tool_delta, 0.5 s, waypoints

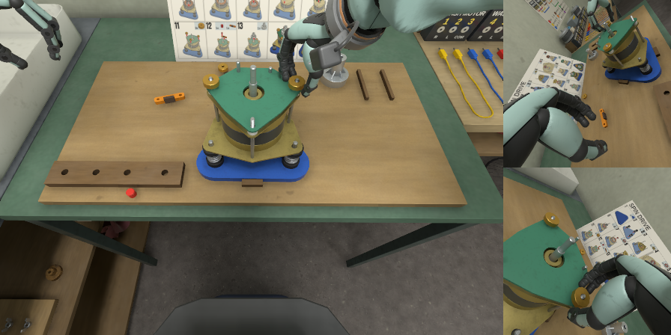R 70 256 295, 1 100 -1, -49 1 87, 29, tips 12 19 104, 20 60 105, 6 61 105. L -299 214 299, 0 100 1, -83 1 -56, 29, tips 13 -18 104, 20 -59 105, 5 -60 105. Base. Head 0 46. Camera 1239, 0 87 49, 100 0 0

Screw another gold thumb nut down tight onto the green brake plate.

R499501500499501393499t500500500i500500500m500500500 L500500500500500500499t500500500i500500500m500501500 B500500500
